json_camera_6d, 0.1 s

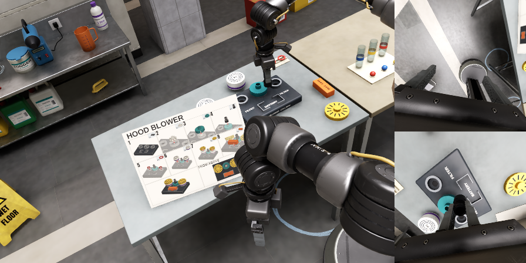R 285 -220 1457, 19 68 71, 11 70 -70, 24. L 157 208 856, 19 67 71, 22 -74 64, 110. Base. Camera 1100, -19 -67 -71
{"right": {"position": [0.285, -0.220, 1.457], "rotation": [0.974, -0.218, -0.059, 0.115, 0.703, -0.702], "gripper": 0.024}, "left": {"position": [0.157, 0.208, 0.856], "rotation": [-0.957, -0.036, 0.289, 0.220, -0.738, 0.638], "gripper": 0.110}, "base": [0.000, 0.000, 0.000]}

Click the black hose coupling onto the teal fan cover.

{"right": {"position": [0.254, -0.247, 1.488], "rotation": [0.982, -0.113, -0.151, -0.021, 0.729, -0.684], "gripper": 0.000}, "left": {"position": [0.157, 0.208, 0.856], "rotation": [-0.957, -0.036, 0.289, 0.220, -0.738, 0.637], "gripper": 0.110}, "base": [0.000, 0.000, 0.000]}
